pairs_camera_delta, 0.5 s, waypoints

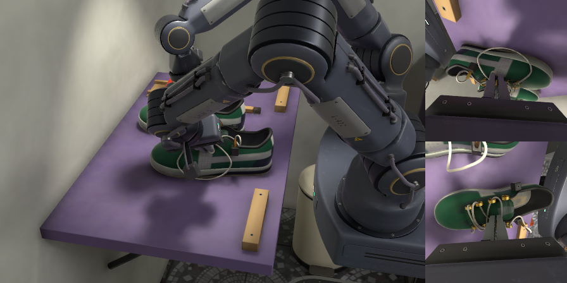R -13 -20 1052, 28 84 47, 95 -18 -23, 3. L -14 10 1026, 28 26 93, -96 18 23, 5. Base. Camera 645, 0 -84 -54

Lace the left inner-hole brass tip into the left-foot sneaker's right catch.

R: position x=+0 y=+0 z=+0 grip=-3 | L: position x=+0 y=+0 z=+1 rotation rx=+0.0 ry=+0.0 rz=-0.1 grip=+15 | base forward=+0 left=+0 turn_left=+0.0
